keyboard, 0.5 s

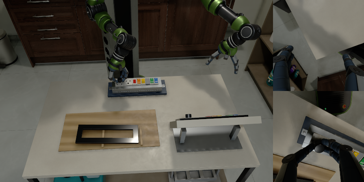R -113 877 937, 4 100 3, 85 -5 53, 17, tips 0 -18 144, 12 15 146, -12 17 146. L 434 804 950, 0 100 0, -90 0 43, 126, tips 0 75 145, 12 -74 147, -12 -74 147. Base. Camera 1762, -1 72 70, 100 2 0

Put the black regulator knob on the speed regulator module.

R> d7 r28 w4 i1 l2 z31 thumb 0 -17 1 index 0 18 0 middle 0 14 1
